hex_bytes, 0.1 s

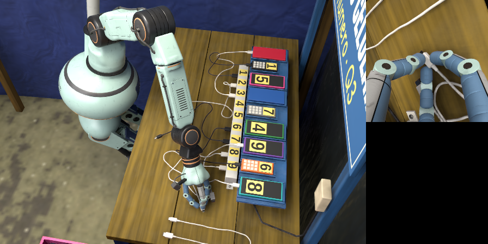R 46 1214 611, 20 82 -53, -29 57 77, 11, tips 0 -11 147, 13 6 147, -13 7 147. Base. Camera 1232, -1 78 62, 100 1 0

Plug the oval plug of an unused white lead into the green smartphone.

800800800800800800FFF80082D7F37D77EE7EA8367E27EA800800800
